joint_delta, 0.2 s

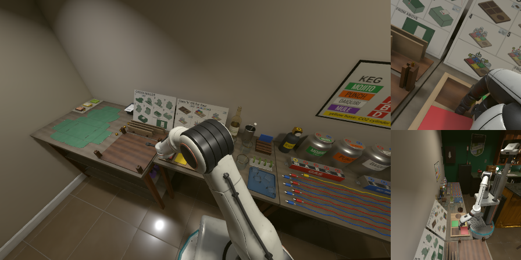R joints -52 38 103 -85 31 123, 535 488 43, 5 22 -98, 99 -11 3, 57, tips 20 13 177, 21 118 178, 9 64 89, -14 61 80, -31 59 72. Torso joints 566. Base. Camera 21 178 816, 70 17 -69, 24 -97 0

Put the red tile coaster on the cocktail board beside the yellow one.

R499501499499501500501t500500500i501500500m500500500r501500500l499500500 B500500500
